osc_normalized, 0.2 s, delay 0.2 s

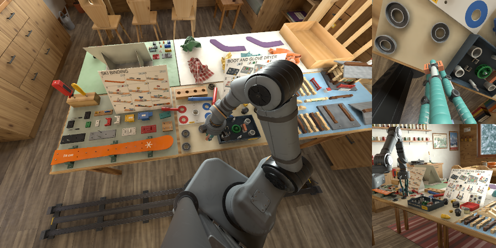R 299 245 87, 1 -2 -100, 91 42 0, 24. Base. Camera -10 204 828, 35 25 -90, 58 -81 0

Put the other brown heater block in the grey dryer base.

[0.240, -0.131, 0.035, -0.032, 0.003, 0.364, 0.84, 0.000, 0.000, 0.000]
